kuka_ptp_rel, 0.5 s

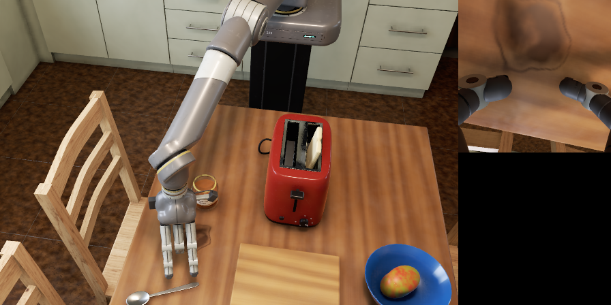R joints 11 77 -10 42 -8 70 -55, 794 -192 802, 3 -1 -100, 96 29 3, 50, tips 0 -36 161, 30 125 157, 0 37 167, -30 122 159. Torso joints 796. Camera 1473 51 1849, -68 -11 -72, -16 99 0

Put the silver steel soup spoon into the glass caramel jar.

PTP_REL {A1 -1.51, A2 -0.35, A3 -0.74, A4 -1.02, A5 -2.48, A6 -9.46, A7 -4.02}
GRIP(88.6)
SET_thumb({thumb_x 0.0, thumb_y -12.2, thumb_z 7.2})
SET_middle({middle_x 0.0, middle_y 11.3, middle_z 4.4})
